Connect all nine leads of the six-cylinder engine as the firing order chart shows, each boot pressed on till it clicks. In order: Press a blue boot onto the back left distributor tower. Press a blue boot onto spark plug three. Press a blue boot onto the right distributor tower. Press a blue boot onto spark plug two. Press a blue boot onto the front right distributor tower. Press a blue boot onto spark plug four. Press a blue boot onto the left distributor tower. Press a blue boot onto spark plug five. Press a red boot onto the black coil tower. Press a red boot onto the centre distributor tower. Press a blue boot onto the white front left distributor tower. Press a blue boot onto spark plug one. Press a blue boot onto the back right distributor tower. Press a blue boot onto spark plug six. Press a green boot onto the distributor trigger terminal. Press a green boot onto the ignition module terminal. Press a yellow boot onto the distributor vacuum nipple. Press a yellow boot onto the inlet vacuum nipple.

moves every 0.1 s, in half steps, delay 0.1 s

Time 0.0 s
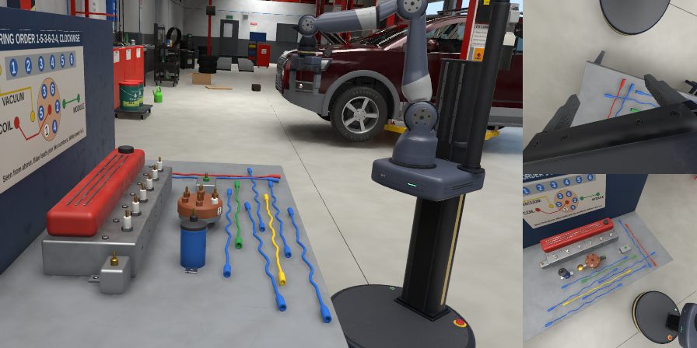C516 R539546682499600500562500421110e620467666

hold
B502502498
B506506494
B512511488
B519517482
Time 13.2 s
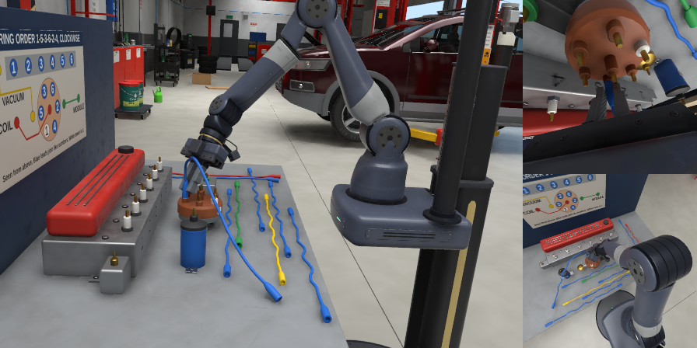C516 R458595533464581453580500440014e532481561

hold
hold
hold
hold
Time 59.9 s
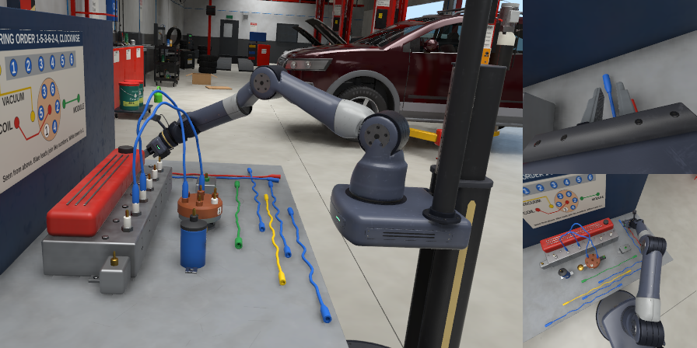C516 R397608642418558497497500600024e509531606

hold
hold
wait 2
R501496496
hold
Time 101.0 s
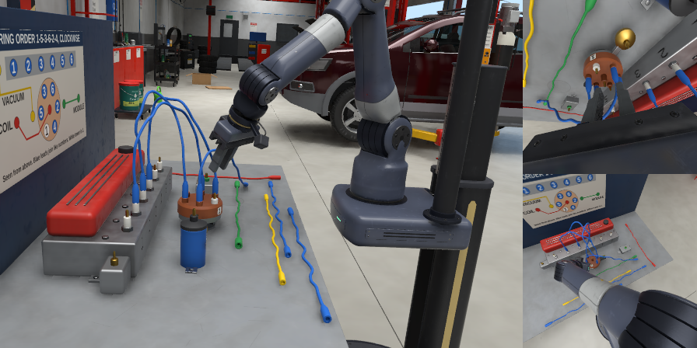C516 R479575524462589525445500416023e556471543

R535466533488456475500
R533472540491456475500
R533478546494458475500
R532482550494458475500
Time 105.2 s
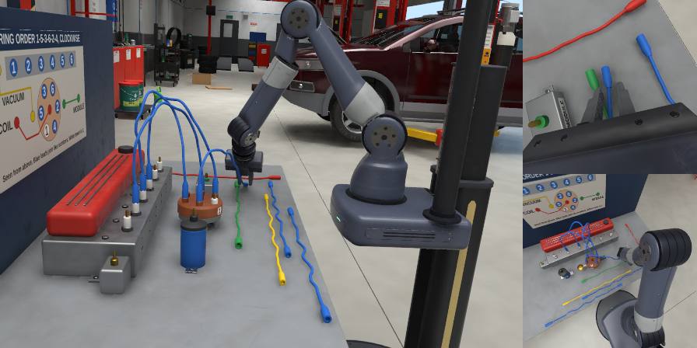C516 R493615617505582557600500492023e524489576

R502510513
R502502521
R502498527
R503498528
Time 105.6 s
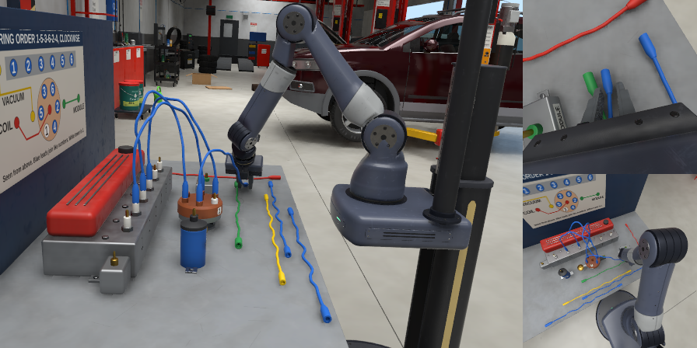C516 R493616620505582557600500492023e523491578

R505498524
R505500515
hold
R501498501
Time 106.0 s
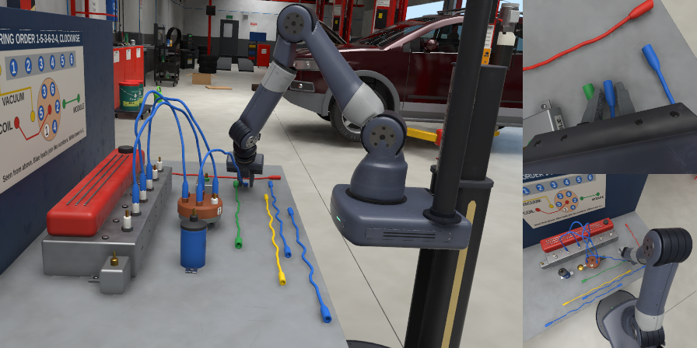C516 R493616625505582557600500492023e524491581

R501498501500500500477
hold
hold
hold
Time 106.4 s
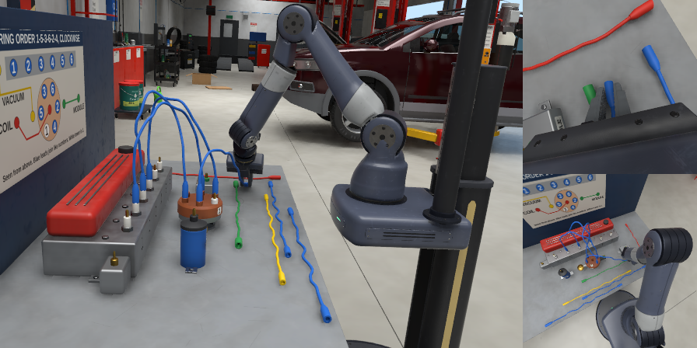C516 R493616625505582557600500492015e524491581

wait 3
R501490499
R501478496
R500456483494502500500
R499434469489504500500
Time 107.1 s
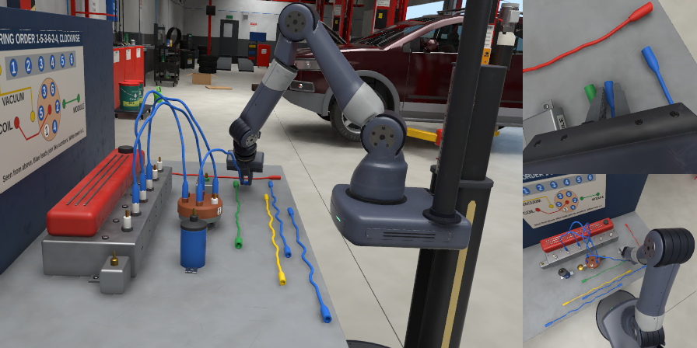C516 R493613624505582557600500491014e527487579

R498418451483508503500
R497406434477510503500
R496404424475510503500
R493406421472512503500
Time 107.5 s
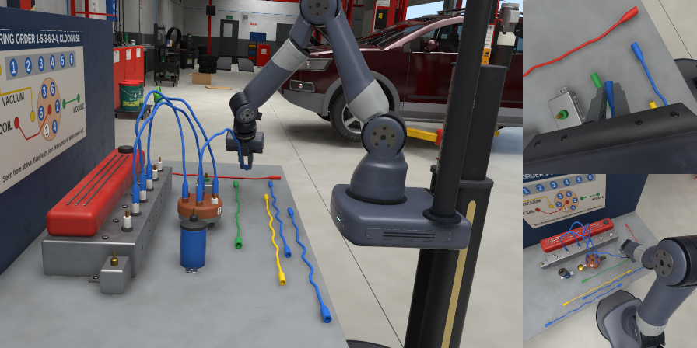C516 R493597614506588547599501487014e539478574

R490406418470514505500
R488408417470514505500
R487410415469514506500
R484410413468514508500
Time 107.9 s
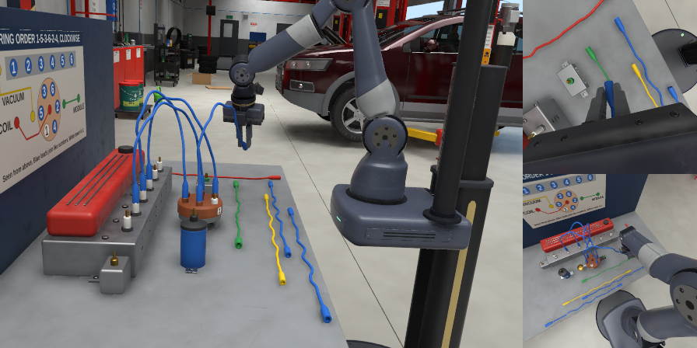C516 R491576596506596527597501477014e555470567

R480410411465518511500
R476412413463520512500
R471416417462522514500
R463424423459524516500
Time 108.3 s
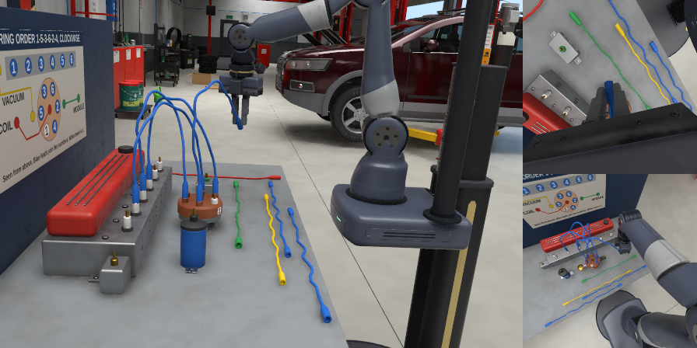C516 R487556577500600501594501465014e565467564

R454440442459526519500
R441454460461530521500
R429484487466532520500
R417512509471534522500
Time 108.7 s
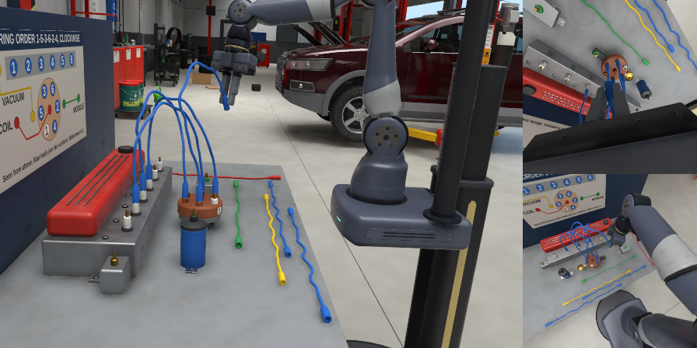C516 R477543563484595474585500448014e568467564

R413540527476532519500
R410564539483530514500
R412580537490526513500
R414586531493524510500
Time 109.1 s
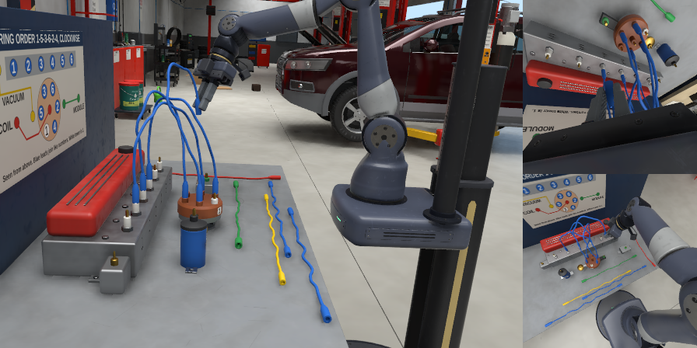C516 R458550567464586463571499429014e556470569

R416594522496522507500
R418596510497518506500
R431588500497514506500
R449572495499510504500
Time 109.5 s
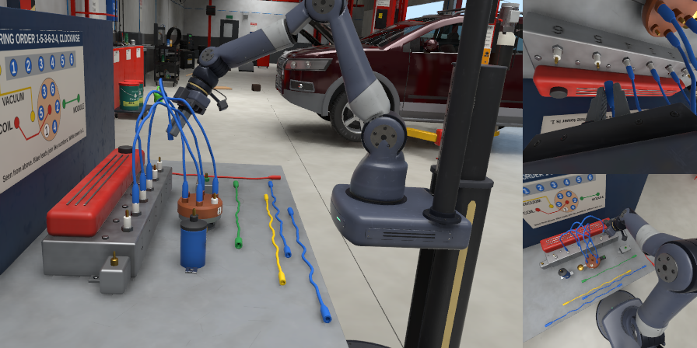C516 R439570571454582466559499419014e537479574

R467552496500508503500
R486528497
R497510500
hold
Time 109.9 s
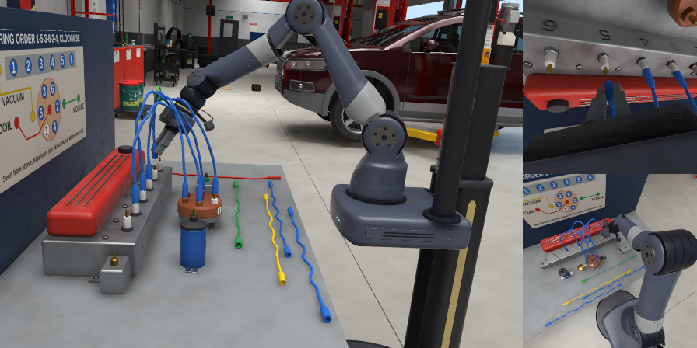C516 R431581570451581468555500416014e528485574

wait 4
R503498500
hold
R503498500
hold
hold
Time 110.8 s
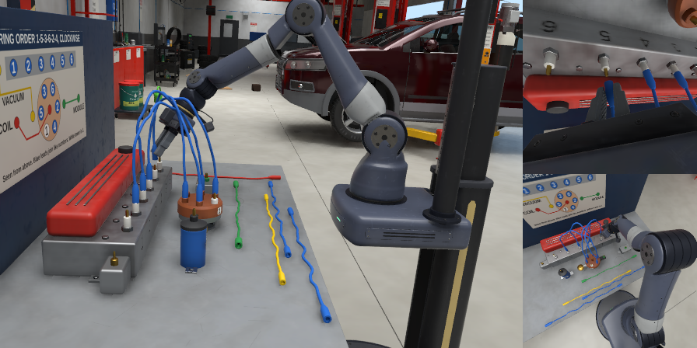C516 R431582570451581468555500416014e528486574

R501502501499500501500
R501508501497500503500
R501514501499500504500
R501518501499500504500
R503520500
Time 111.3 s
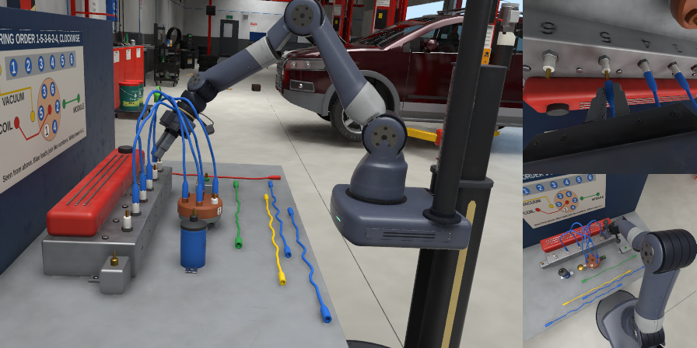C516 R431584571449580467555500416014e527486575

R503522500
R501524499
R503528500
R503524500
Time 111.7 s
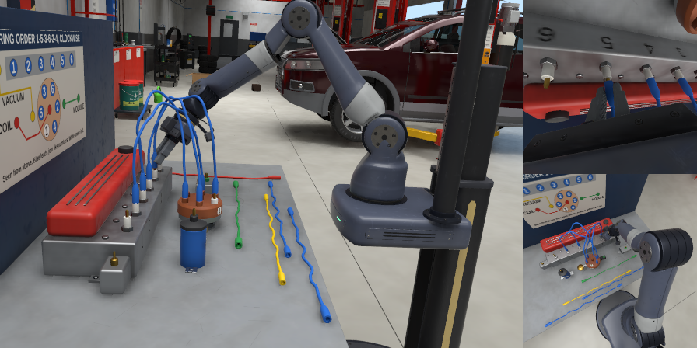C516 R431588571448579466555500416014e525488576

R501522501
R503512500
R503506500
R503500500
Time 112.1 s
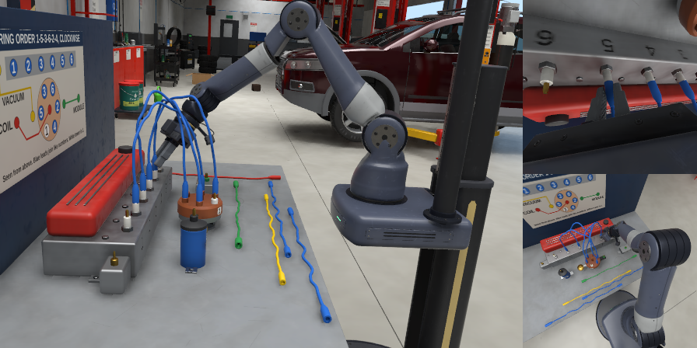C516 R431589571447578466555500416014e525489576

R503496500
R503494500
hold
hold
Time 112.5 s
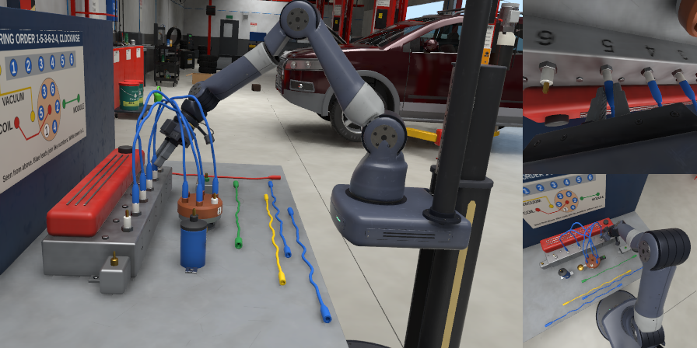C516 R431589571449579467555500416014e525488576

R501494501500500500510
R501494501500500500509
hold
R503500500
